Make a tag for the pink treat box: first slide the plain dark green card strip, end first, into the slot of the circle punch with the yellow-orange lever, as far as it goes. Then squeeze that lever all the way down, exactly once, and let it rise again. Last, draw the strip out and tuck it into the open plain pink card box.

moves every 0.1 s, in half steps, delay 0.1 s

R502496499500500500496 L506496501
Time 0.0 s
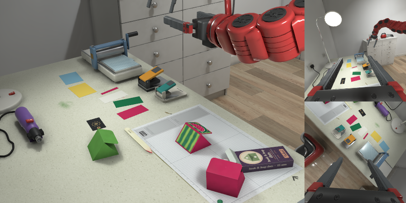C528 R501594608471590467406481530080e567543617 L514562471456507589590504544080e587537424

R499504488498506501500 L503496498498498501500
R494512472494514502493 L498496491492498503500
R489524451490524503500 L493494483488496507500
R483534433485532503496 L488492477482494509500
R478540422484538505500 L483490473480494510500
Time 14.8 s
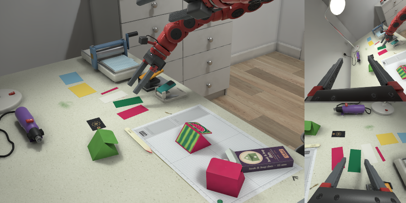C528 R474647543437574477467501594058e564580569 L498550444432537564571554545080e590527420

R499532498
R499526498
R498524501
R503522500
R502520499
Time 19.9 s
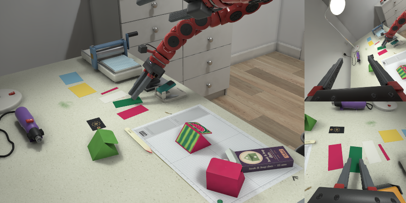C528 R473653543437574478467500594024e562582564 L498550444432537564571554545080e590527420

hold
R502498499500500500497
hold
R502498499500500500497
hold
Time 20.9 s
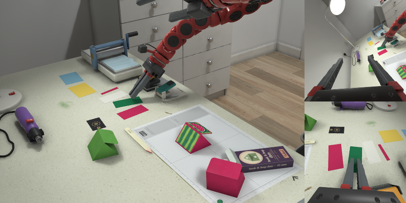C528 R473653543437574478467500594008e562582564 L498550444432537564571554545080e590527420

hold
hold
R503496500500500500540
R502496499500500500540
R502496499500500500540
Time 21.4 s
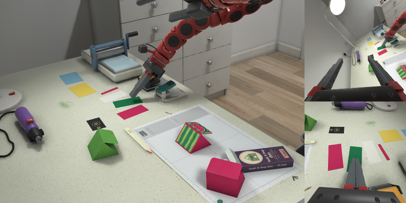C528 R473653543437574478467500594003e562582564 L498550444432537564571554545080e590527420

R502498499500500500540
R503498500500500500531
hold
hold
hold
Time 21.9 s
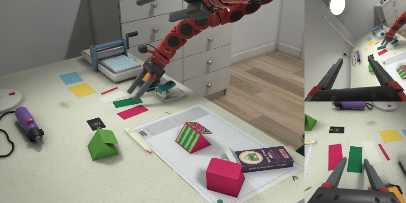C528 R473653543437574478467500594055e562582564 L498550444432537564571554545080e590527420

R503500500
R503508500
R503512500
R501514502
R501510502
R501506502
hold
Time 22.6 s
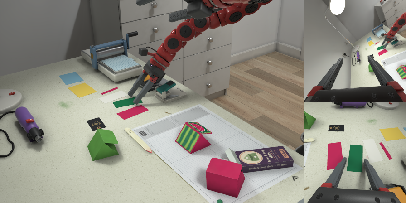C528 R473656543437574477467500594055e561583563 L498550444432537564571554545080e590527420

R500500500
hold
hold
hold
hold
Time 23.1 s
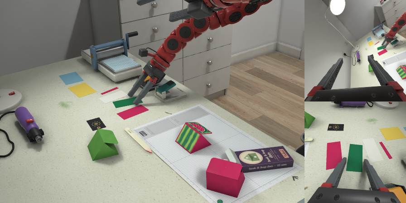C528 R473657543437574478467500594055e561583563 L498550444432536564571554545080e590527420

hold
R502500499
hold
hold
hold
R502500499500500500497
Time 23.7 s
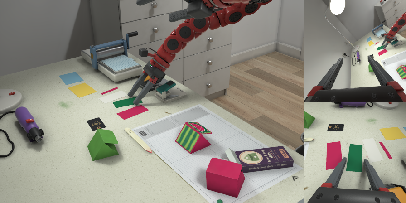C528 R473657543437574478467500594055e561583563 L498550444432536564571554545080e590527420

hold
hold
hold
R500500500500500500497
hold
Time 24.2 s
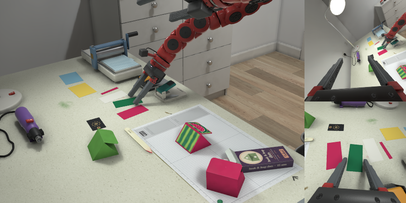C528 R473657543437574478467500594050e561583563 L498550444432536564571554545080e590527420

R500500500500500500497
R503500500
hold
R504500499500500500496
R503500500500500500508
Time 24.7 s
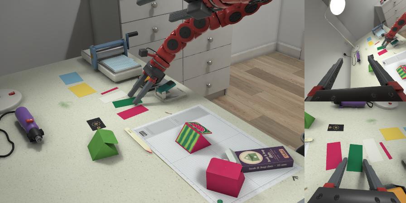C528 R473657543436574478467500594050e561583563 L498550444432537564571554545080e590527420

hold
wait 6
R503502500
hold
hold
R504500499
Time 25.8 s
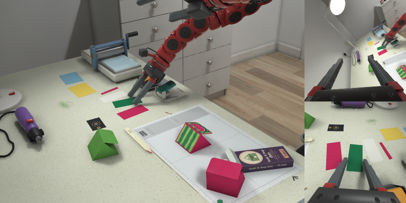C528 R473657543436574477467500594050e561583563 L498550444432536564571554545080e590527420

R504498499
hold
R503496500
hold
R502494499
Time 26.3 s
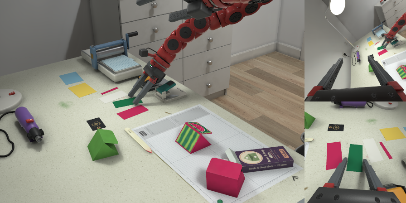C528 R473657543436574478467500594050e561583563 L498550444432537564571554545080e590527420

R500492500
R500490500
R501490502
R503488500500500500497
R503486500
